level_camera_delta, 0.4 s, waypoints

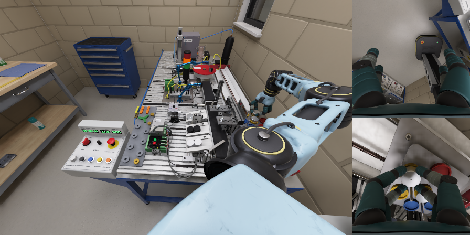R 485 486 516, 0 100 0, 46 0 -89, 15, tips 20 -16 130, 19 16 130, -19 14 129, -19 -15 130. L -445 266 -68, 0 100 0, 70 0 72, 112, tips 19 66 131, 19 -66 131, -19 -66 131, -19 66 131. Base. Head -46 46. Camera 571, 0 72 70, 100 0 0

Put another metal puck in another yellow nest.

R500505500500500500485t499509497i500485494m500487495r500514494 L500500500500500500500
